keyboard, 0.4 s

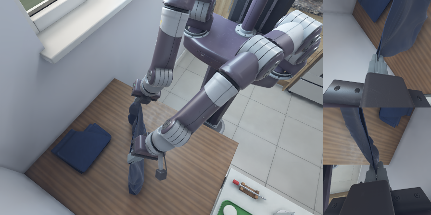R -75 637 412, -37 90 22, -93 -38 1, 7. L -82 634 171, -60 80 -10, 80 60 -1, 2. Base. Camera 957, 2 86 51, 100 -3 0

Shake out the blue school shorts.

R> d53 f54 s1 L> d53 f54 s1 l5 x2
